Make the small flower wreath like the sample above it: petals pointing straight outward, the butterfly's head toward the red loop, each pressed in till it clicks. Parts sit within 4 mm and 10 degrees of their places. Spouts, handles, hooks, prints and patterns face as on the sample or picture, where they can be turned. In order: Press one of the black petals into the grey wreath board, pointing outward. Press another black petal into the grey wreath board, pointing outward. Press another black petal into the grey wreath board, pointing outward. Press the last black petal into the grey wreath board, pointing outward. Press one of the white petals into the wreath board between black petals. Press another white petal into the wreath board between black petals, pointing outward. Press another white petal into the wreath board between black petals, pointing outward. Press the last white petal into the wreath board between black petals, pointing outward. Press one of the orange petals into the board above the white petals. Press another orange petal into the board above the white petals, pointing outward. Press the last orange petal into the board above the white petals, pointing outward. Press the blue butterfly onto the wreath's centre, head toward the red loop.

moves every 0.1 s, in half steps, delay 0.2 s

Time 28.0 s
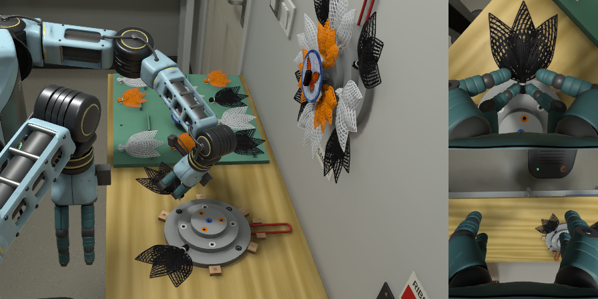C538 R456658391500600500485500599112t519434631i519566631m481566631r481434631e426627325 L493718477464589527560499580027t519522609i519478609m481489630r481511630e461648515

L497504500499498499500
hold
hold
hold
hold
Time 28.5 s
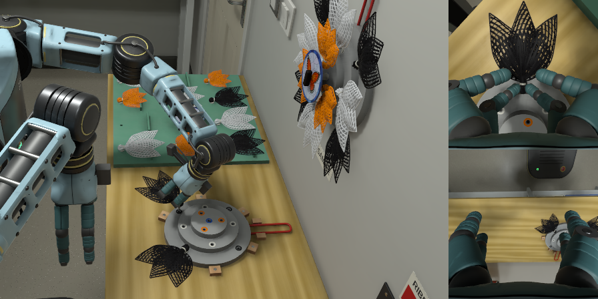C538 R456658391500600500485500599112t519434631i519566631m481566631r481434631e426627325 L493720476464590526559500581027t519522609i519478609m481489630r481511630e461649514

hold
L498500504
L497500506
hold
hold
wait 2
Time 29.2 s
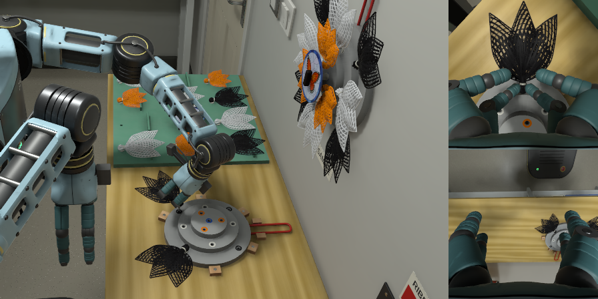C538 R456658391500600500485500599112t519434631i519566631m481566631r481434631e426627325 L493720477464590526559500581027t519522609i519478609m481489630r481511630e461649515

L499500501
L497506500
L497510500
L497514500
L499514501
L497514503
L497514503
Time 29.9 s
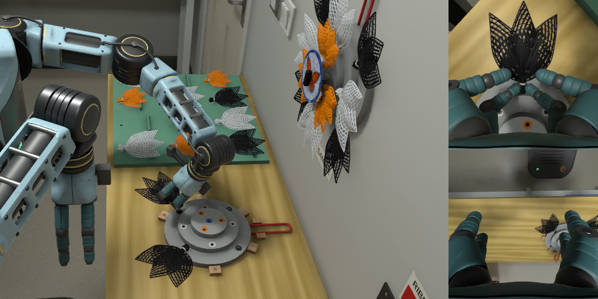C538 R456658391500600500485500599112t519434631i519566631m481566631r481434631e426627325 L493722476464590526559500581027t519522609i519478609m481489630r481511630e461650514

L497514503
L499514501
L497516500
L497516500
L496516501
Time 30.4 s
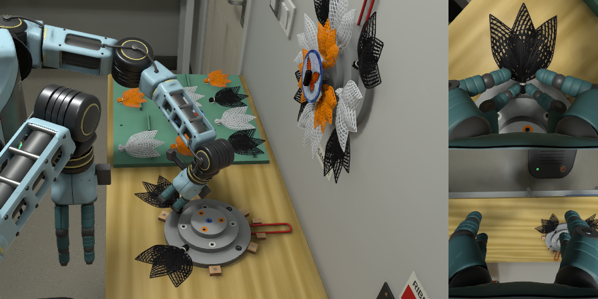C538 R456658391500600500485500599112t519434631i519566631m481566631r481434631e426627325 L493725476464590526559500581027t519522609i519478609m481489630r481511630e461651513

L497518503
L497520503
L500500503500500500500
L497498503
hold
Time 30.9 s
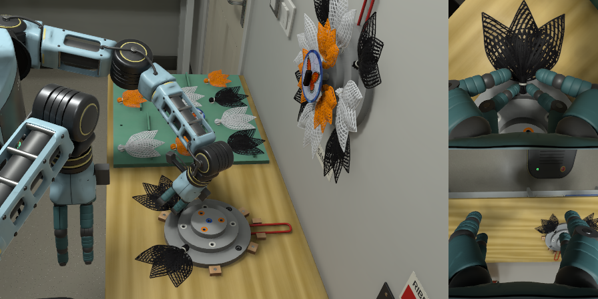C538 R456657391500600500485500599112t519434631i519566631m481566631r481434631e426627325 L493726476465590526559499581027t519522609i519478609m481488630r481512630e461652513

hold
hold
L497502503
Lm500509496r500490496
L497502503m500491499r500509499
